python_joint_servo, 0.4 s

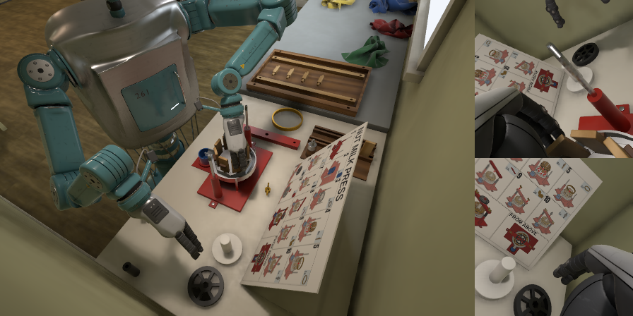R joints 53 23 -19 105 29 -99 16, 587 -218 934, 0 0 -100, 98 17 0, 96, tips 15 -12 123, 21 105 125, 4 106 125. L joints 115 27 -114 115 55 -54 76, 500 37 904, 2 1 -100, -88 47 -1, 19, tips 15 -30 125, 21 -63 125, 4 -64 126. Torso joints 242. Base. Camera 862 -243 1482, -49 39 -78, 68 73 -6
right.servo_j([0.920, 0.398, -0.326, 1.827, 0.511, -1.728, 0.280])
right.gripper.move(0.096)
right.move_thumb(0.015, -0.012, 0.123)
right.move_index(0.021, 0.105, 0.125)
right.move_middle(0.004, 0.106, 0.125)
left.servo_j([2.005, 0.473, -1.996, 2.015, 0.953, -0.939, 1.334])
left.gripper.move(0.019)
left.move_thumb(0.015, -0.030, 0.125)
left.move_index(0.021, -0.063, 0.125)
left.move_middle(0.004, -0.064, 0.126)
torso.move(0.242)
base.move(0.000, 0.000, 0.000)

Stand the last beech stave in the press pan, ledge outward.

right.servo_j([0.923, 0.398, -0.325, 1.829, 0.512, -1.732, 0.281])
right.move_index(0.021, 0.106, 0.124)
left.servo_j([2.093, 0.482, -1.973, 2.026, 1.068, -0.947, 1.286])
left.move_thumb(0.016, -0.029, 0.124)
left.move_index(0.021, -0.064, 0.125)
torso.move(0.240)
